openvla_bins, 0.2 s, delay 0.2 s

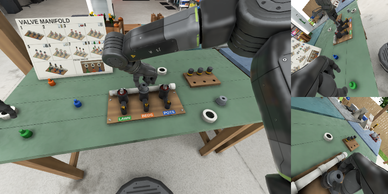R -6 -53 506, -1 65 76, 81 -44 39, 17, tips 16 24 124, 15 66 125, 7 45 62, -10 43 56, -22 42 51. L -450 72 351, -2 66 75, -79 45 -42, 28, tips 15 -17 124, 15 -77 125, 6 -43 74, -10 -40 66, -22 -40 59. Base. Head -6 41. Camera 440, 1 -66 -75

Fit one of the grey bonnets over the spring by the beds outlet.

128 128 128 128 128 128 7 127 117 131 126 139 131 128 128 128 128 128 128 128 128 128 111 134 132 128 128 128 74 128 128 128 128 128 128 128 128 128 128 128 128 128 128 128 128 128 128 128 128
